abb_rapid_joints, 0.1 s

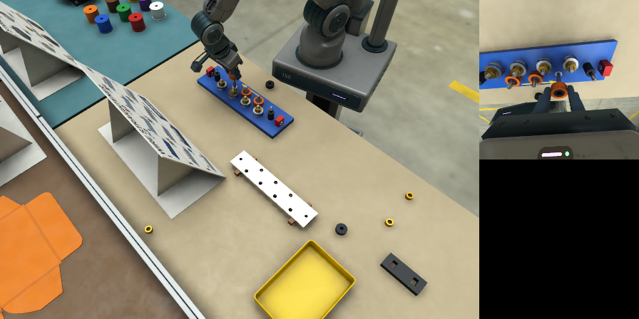R joints 28 18 -2 124 -5 57 -13, 332 -183 81, -33 9 -94, -24 -97 -1, 33. Torso joints 505. Base. Camera 1035 323 883, -45 -32 -83, -53 85 -4
MoveAbsJ [28.3,18.4,-2.5,123.7,-5.3,57.5,-13.5], vmax, fine, tool0;
g_MoveTo 32.9;
Set_torso [504.9];
Set_base [0.0,0.0,0.0];

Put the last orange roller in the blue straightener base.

MoveAbsJ [28.3,18.8,-2.5,123.8,-5.3,57.0,-13.4], vmax, fine, tool0;
g_MoveTo 0.0;
